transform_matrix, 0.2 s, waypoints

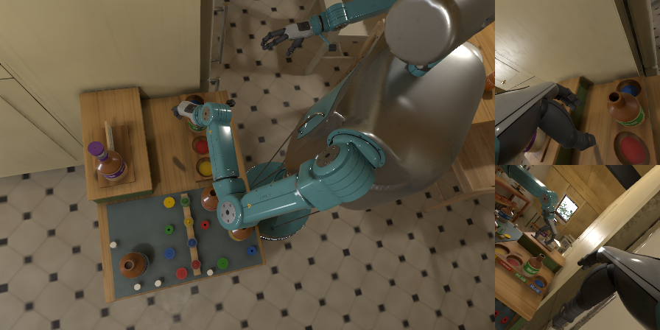R 354 -201 311, 33 34 -88, 62 63 48, 96, tips 15 -12 123, 21 106 124, 4 106 125. L 462 172 214, 0 2 -100, -100 0 0, 62, tips 15 -8 124, 24 -85 126, 7 -85 125. Base. Camera 165 535 1194, 4 -33 -94, -83 -54 15
right matrix: -0.713 0.617 0.333 0.354 0.701 0.625 0.343 -0.201 0.003 0.478 -0.878 0.311; gripper: 0.096; thumb: 0.015 -0.012 0.123; index: 0.021 0.106 0.124; middle: 0.004 0.106 0.125
left matrix: 0.002 -1.000 0.003 0.462 -1.000 -0.002 0.017 0.172 -0.017 -0.003 -1.000 0.214; gripper: 0.062; thumb: 0.015 -0.008 0.124; index: 0.024 -0.085 0.126; middle: 0.007 -0.085 0.125
base: 0.000 0.000 0.000

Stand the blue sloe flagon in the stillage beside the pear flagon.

right matrix: -0.713 0.618 0.333 0.355 0.702 0.625 0.342 -0.201 0.003 0.477 -0.879 0.311
left matrix: 0.270 -0.963 0.002 0.432 -0.963 -0.270 0.016 0.272 -0.015 -0.006 -1.000 0.224; thumb: 0.015 -0.009 0.124; middle: 0.007 -0.086 0.125
